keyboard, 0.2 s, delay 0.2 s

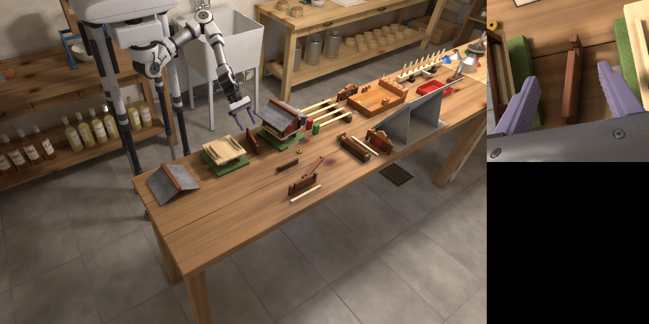R 24 923 1219, 45 75 -49, -81 10 -58, 60. Base. Camera 1873, 0 69 72, 100 0 0

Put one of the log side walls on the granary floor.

-
